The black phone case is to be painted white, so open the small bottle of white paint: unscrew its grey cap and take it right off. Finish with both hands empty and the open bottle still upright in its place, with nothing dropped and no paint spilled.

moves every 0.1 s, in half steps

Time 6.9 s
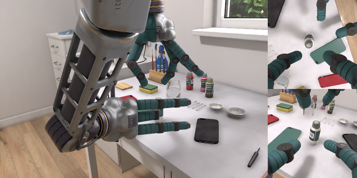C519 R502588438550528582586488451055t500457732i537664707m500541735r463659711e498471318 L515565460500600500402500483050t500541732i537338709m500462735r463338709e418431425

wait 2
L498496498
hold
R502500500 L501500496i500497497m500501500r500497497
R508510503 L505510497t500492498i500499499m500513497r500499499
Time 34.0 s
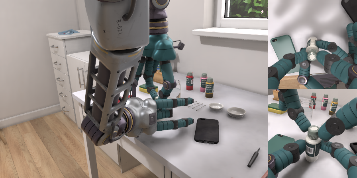C519 R517596457550527582586489451026t500473731i537625733m500527733r463625732e492480325 L518582460500600499552500415020t500525731i537369730m500476734r463358725e430441414

L496490497502466500500
L498488498502468500500i500505502
L498488498502472500500
L498488498500474500500
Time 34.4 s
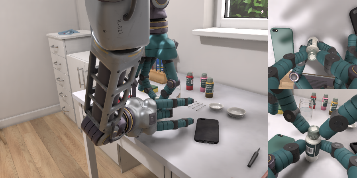C519 R517596457550527582586489451026t500472731i537625733m500527733r463625732e492480325 L518582460500600500572500430020t500525731i537374732m500477735r463358725e431440413

L498488498500476500500
L498486498502478500500
L499492496502478500500
L498496498500478500500
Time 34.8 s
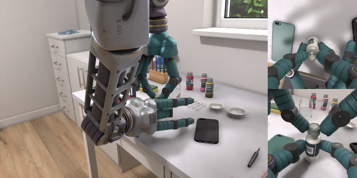C519 R517596457550527582586489451026t500472731i537625733m500527733r463625732e492480325 L518580460500600500583500444020t500525731i537375732m500477734r463358725e432438411

L498496498500484500500
Rt500528489m500450473
hold
hold
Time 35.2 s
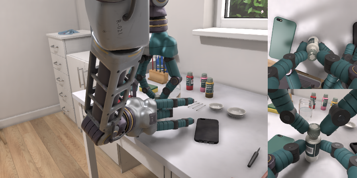C519 R517596457550527582586489451026t500472731i537625733m500527733r463625732e492480325 L518580460500600500587500451020t500525731i537375732m500477734r463358725e432438411

R499500496 L498488500
R499494496t500521492m500461481 L498478500
R498492498t500507497m500486495 L498466498
Rt500500499m500500501 L499462496
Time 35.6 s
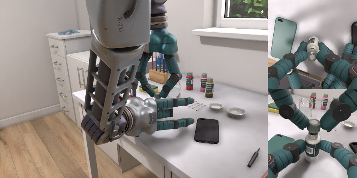C519 R517596457550528582586489451027t500471731i537625733m500527733r463625732e493479325 L518577460501600500587500450020t500525731i537375732m500477734r463358725e431435411

Rt500499500m500501500 L499472496500498502500
Rt500499500m500502500 L498484498500496502500
Rt500499500m500502499 L498492498500494502500
Rt500494500i500507497m500505500r500507497 L498492500500492500500
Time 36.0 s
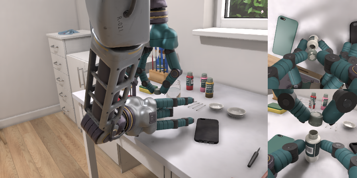C519 R517596457550528582586488451032t500469731i537625733m500530734r463625732e493479325 L518574460500600500588500453020t500525731i537375732m500477734r463358725e431433410

R498496498t500486500i500522488m500513500r500521489 L498488498500490500500
Rt500486500i500522487m500513500r500522488 L498488498500490500500
Rt500491500i500521486m500508500r500521486 L499488496500492500500
R499496496i500519486r500519486 L498490498500492500500
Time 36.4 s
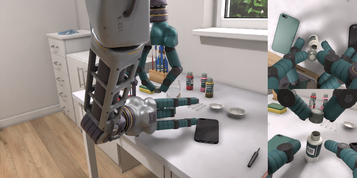C519 R517596457550528582586488451058t500456731i537648720m500542734r463647720e493479325 L518572460500600500591500459020t500525731i537375732m500477734r463358725e431432410

R494494489i500515488r500515488 L498488498500492500500
R489492480i500510492r500510492 L496488497500490500500
R480490471r500505496 L496488497500490500500
R476488462i500502498 L498490498502492500500
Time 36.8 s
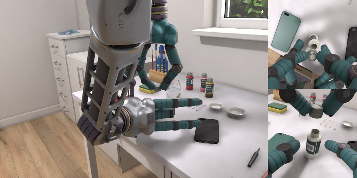C519 R515595453550528582586488451059t500455731i537664707m500543734r463663707e494477324 L518570460500600500594500466020t500525731i537375732m500477734r463358725e431431409

R467486450 L498490498502494500500
R465480440 L499492496500494500500
R463472427 L498492486500494500500
R467466418 L500494474500494500500
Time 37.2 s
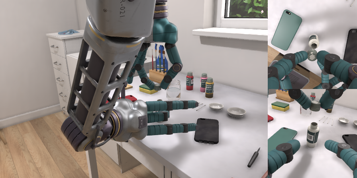C519 R508591440550529581586488451059t500455731i537664707m500543734r463664707e498472318 L518569459500600500595500470020t500525731i537375732m500477734r463358725e431430408

R475460413e523470457 L501498456500492500500
R488458411e521468457 L501504445502490500500
R502456411 L501516431502490500500
R516456413 L502526423500490500500
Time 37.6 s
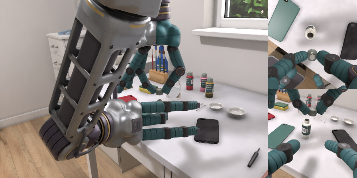C519 R505583421550529581586488451059t500455731i537664707m500543734r463664707e503463308 L519571449500600500597500477020t500525731i537375732m500477734r463358724e433425403

R532458416 L502540425500488500500
R543460418 L502552436500488500500
R553462421 L502566452500488500500
R556466426e512460439 L499574469500488500500
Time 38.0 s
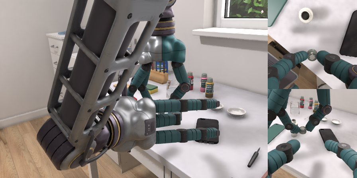C519 R514575404550528582586488451059t500455731i537664707m500543734r463664707e508453294 L520582435499600500599501486020t500525731i537375732m500477734r463358724e438428396

R553472437 L497572481500488498500
R544476452 L498564489500490498500
R534480463 L499550496500490498500
R524486474 L498542498500490498500e507548509
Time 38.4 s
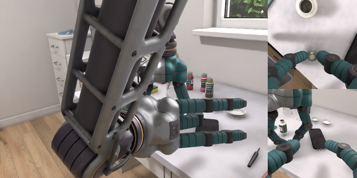C519 R524570393550528582587489451059t500455731i537664707m500543734r463664707e509445283 L520597432499600500600501494020t500525731i537375732m500477734r463358724e442438395

R512492486 L498530500500490498500e502538511
L498520502e503530505
R498496502 L496512499500496498500
L496506499
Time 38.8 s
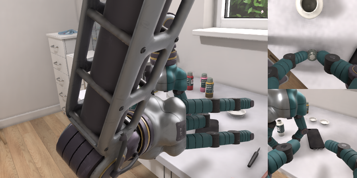C519 R526570392550528582586489451059t500455731i537664707m500543734r463664707e509444281 L520603432499600500600501500020t500525731i537375732m500477734r463358724e442443395

L496500499500500498500
hold
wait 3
R498496502
hold
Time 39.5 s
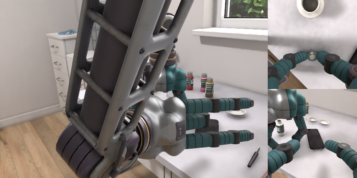C519 R526570392550528582586489451059t500455731i537664707m500543734r463664707e509444282 L520603432500600500600500500020t500525731i537375732m500477734r463358724e442442395

hold
R496498501
hold
Lt500484494m500528488
R498496500 Lt500495498m500510497
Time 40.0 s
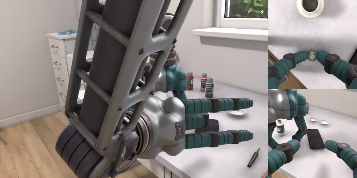C519 R526570392550528582586488451059t500455731i537664707m500543734r463664707e509445282 L520603432500600500600500500020t500525731i537375732m500477734r463358724e442442395

Lt500501500m500499500
Lt500501500
Lt500501500m500498500
Lt500502500m500498500
Lt500505500i500493497m500494500r500496497
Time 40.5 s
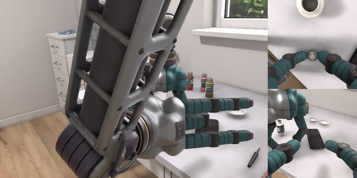C519 R526570392550528582586489451059t500455731i537664707m500543734r463664707e509445282 L520603432500600500600500500025t500528731i537375732m500475734r463358724e442442395

Lt500507500i500479488m500493500r500490493
Lt500508501i500478487m500493501r500486489
Lt500508501i500479486m500494501r500490492
L498498502t500510501i500483488m500492501r500490492
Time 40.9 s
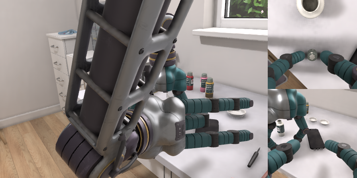C519 R526570392550528582586489451059t500455731i537664707m500543734r463664707e509445282 L520603432500600500600500500037t500534731i537350717m500469734r463347716e442442395

L498486502t500511501i500487490m500490501r500489491
L496470499t500509501i500490492m500491501
L496446499t500501501i500494495m500498501
L494428499t500496500i500496497m500503500r500498498
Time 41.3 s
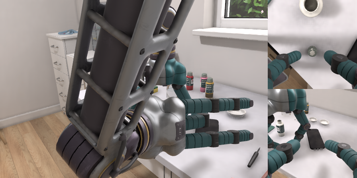C519 R526570392550528582586489451059t500455731i537664707m500543734r463664707e509445282 L520596432501600501600499500054t500543732i537337708m500461735r463337708e441437395

L490410496
L487398494
L481392491t500498500m500502500r500497497
L473396490
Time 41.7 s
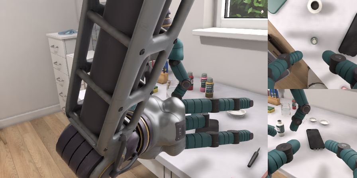C519 R526570392550527582586489451059t500455731i537664707m500543734r463664707e509445282 L517575431502600501600498500046t500539732i537336707m500464735r463338709e437420393

L470410487
L470428487e478454499
L474448488
L479464493
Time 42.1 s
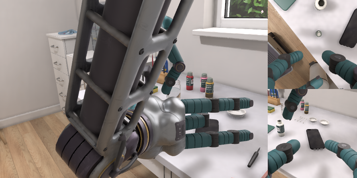C519 R526570392550527582586489451059t500455731i537664707m500543734r463664707e509445282 L512562428501600501600499500045t500538732i537336707m500465735r463338709e430405391

L486480496
hold
hold
hold
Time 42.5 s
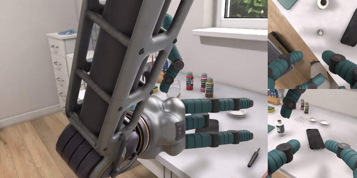C519 R526570392550528582586489451059t500455731i537664707m500543734r463664707e509445282 L511561428500600500600500500045t500538732i537336707m500465735r463338709e430403391

hold
hold
R498496500 L496498501
hold
hold
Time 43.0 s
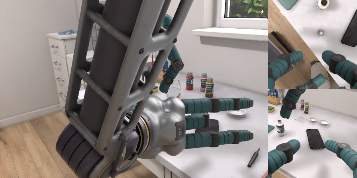C519 R526570392550528582586489451059t500455731i537664707m500543734r463664707e509445282 L510561428500600500600500500045t500538732i537336707m500465735r463338709e430404391

hold
hold
hold
hold
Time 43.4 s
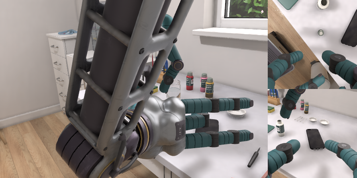C519 R526570392550528582586489451059t500455731i537664707m500543734r463664707e509445282 L510561428500600500600500500045t500538732i537336707m500465735r463338709e430404391

hold
hold
hold
hold
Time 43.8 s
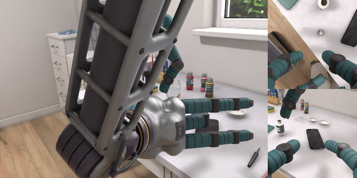C519 R526570392550528582586489451059t500455731i537664707m500543734r463664707e509445282 L510561428500600500600500500045t500538732i537336707m500465735r463338709e430404391

done
